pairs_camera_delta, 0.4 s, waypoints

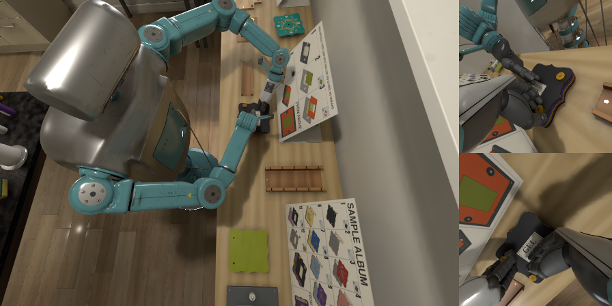R 109 -181 937, 17 -74 65, 0 66 75, 5, tips 15 37 124, 21 57 125, 4 57 126. L 162 -229 969, 7 31 95, 40 -88 26, 19, tips 16 -29 124, 24 -63 125, 6 -63 125. Base. Camera 1718, -6 -32 -95

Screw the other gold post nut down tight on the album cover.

R: position x=+1 y=+6 z=+12 rotation rx=+1.2 ry=+0.3 rz=-0.1 grip=+8 thumb thumb_x=+0 thumb_y=+0 thumb_z=+0 index index_x=+0 index_y=+0 index_z=+0 middle middle_x=-1 middle_y=+16 middle_z=+2 | L: position x=+0 y=-1 z=+1 rotation rx=-2.8 ry=-13.7 rz=-42.1 grip=-1 thumb thumb_x=+0 thumb_y=-1 thumb_z=+0 index index_x=+0 index_y=-1 index_z=+0 middle middle_x=+0 middle_y=-1 middle_z=+0
